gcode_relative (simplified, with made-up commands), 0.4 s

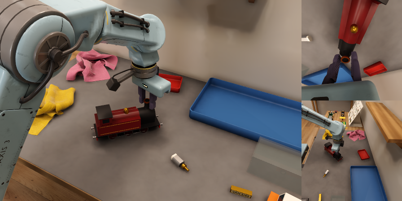R 574 -82 101, 0 0 -100, 25 97 0, 28. Base. Camera 56 -373 563, 70 36 -62, 47 -88 2

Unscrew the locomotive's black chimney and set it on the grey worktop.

G91 G1 X8.4 Y-7.0 Z-0.1 A-0.1 B0.1 C-47.7 S27.7
